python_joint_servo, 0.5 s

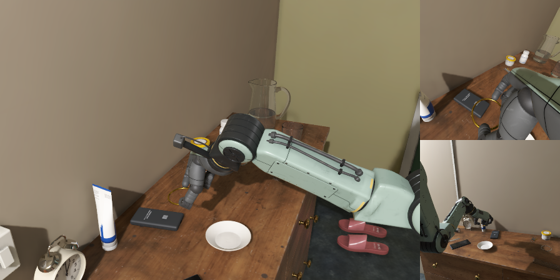R joints -10 7 103 -30 -79 82, 651 7 143, 39 18 -91, 41 -91 0, 35, tips 21 19 134, 21 94 134, 8 53 78, -13 50 70. Torso joints 764. Camera 309 627 612, 37 -83 -42, -91 -41 0
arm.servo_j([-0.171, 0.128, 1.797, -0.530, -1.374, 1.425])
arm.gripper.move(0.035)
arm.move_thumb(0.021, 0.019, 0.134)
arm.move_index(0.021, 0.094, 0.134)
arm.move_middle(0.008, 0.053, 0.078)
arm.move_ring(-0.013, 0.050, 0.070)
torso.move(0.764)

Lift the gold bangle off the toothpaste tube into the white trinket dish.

arm.servo_j([-0.134, -0.074, 1.831, -0.577, -1.293, 1.525])
arm.gripper.move(0.020)
arm.move_thumb(0.022, 0.025, 0.132)
arm.move_index(0.022, 0.087, 0.133)
arm.move_middle(0.008, 0.054, 0.077)
arm.move_ring(-0.013, 0.051, 0.069)
